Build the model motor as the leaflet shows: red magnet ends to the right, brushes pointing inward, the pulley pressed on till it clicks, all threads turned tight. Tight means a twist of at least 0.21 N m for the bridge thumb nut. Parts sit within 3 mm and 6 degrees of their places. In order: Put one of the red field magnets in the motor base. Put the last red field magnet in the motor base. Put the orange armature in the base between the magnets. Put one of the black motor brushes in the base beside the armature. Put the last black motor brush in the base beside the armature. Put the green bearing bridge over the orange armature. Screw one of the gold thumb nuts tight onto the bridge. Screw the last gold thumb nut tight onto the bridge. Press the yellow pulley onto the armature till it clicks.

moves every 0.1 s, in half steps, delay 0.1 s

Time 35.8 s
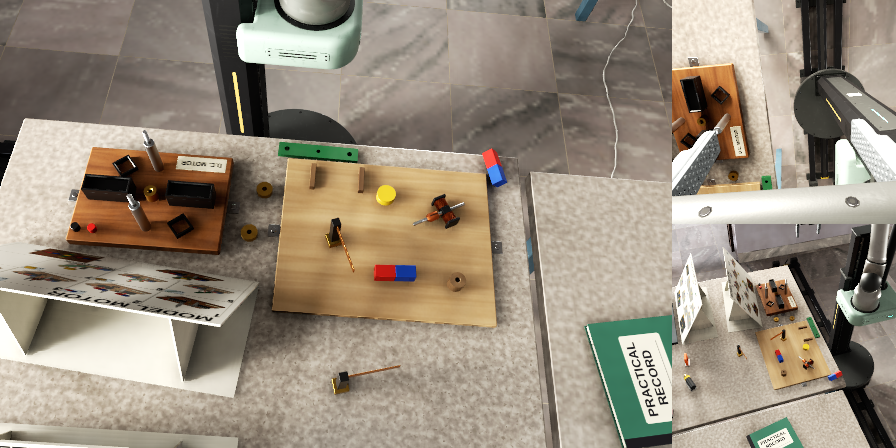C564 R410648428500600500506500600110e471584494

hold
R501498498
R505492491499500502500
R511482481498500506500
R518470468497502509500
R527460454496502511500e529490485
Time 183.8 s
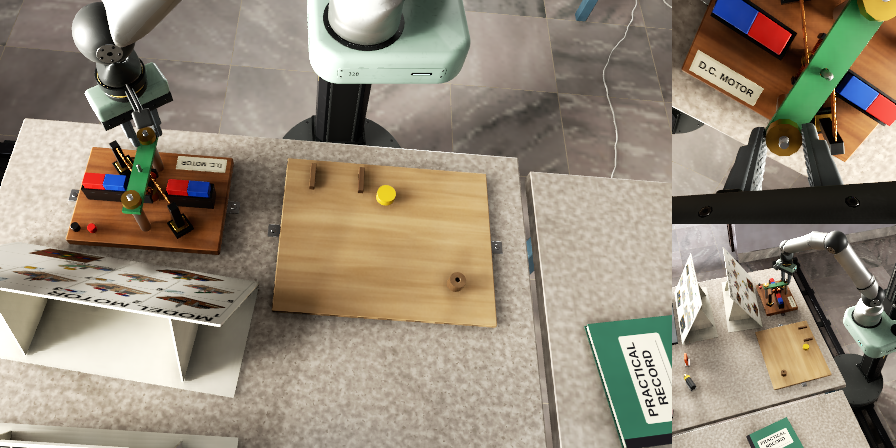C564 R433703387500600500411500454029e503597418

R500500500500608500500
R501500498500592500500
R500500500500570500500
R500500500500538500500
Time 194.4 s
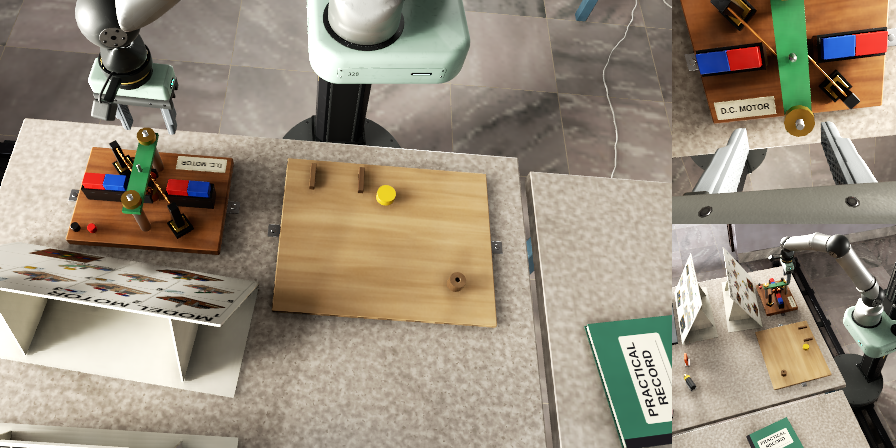C564 R439694387500600500400500506060e512596417

R614510489500474500500
R618522488500472500500
R618520488500472500500
R618520488502474501500
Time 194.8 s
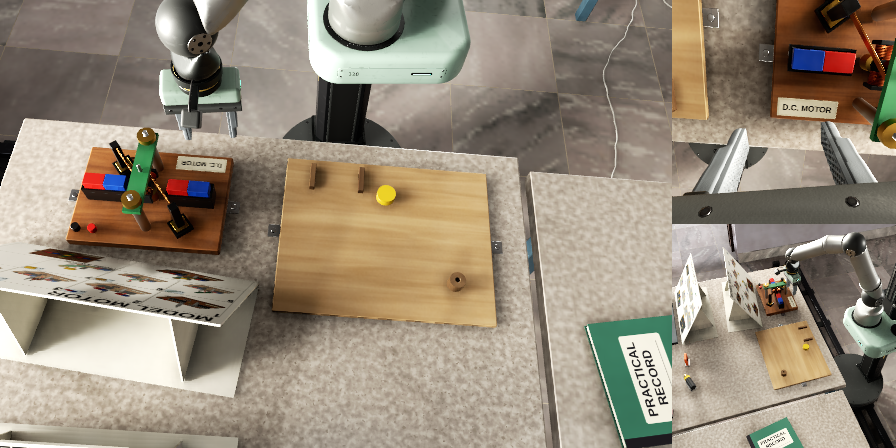C564 R464696384499600499401499486060e524588428

R618520488503474499500
R618520488501472498500
R616520490500472500500
R616522490500474500500
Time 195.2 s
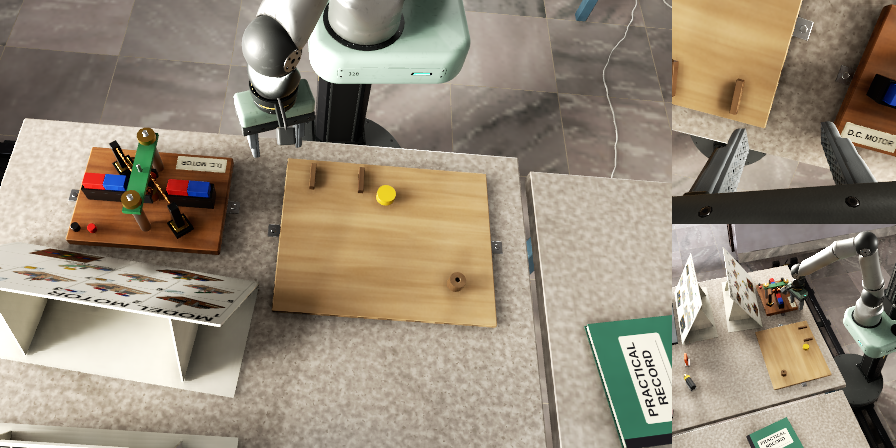C564 R490700382499600500406499466060e532584437

R618522488501472498500
R618520488501472498500
R618520488498474499500
R614520489498474499500
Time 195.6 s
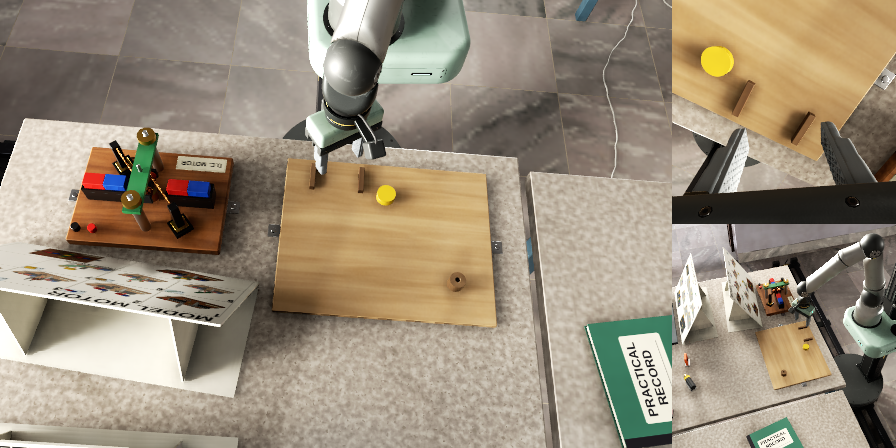C564 R517705379499600500415499447060e538583441

R605520490500476500500
R575524492500482500500
R542526496501490498500
R516518497501496498500
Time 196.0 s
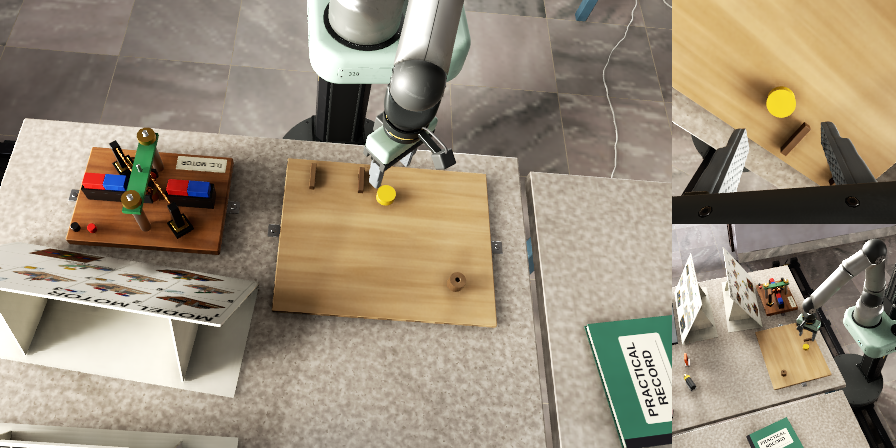C564 R536710378499600499425499434060e545585440

R504506499
hold
hold
R496518499
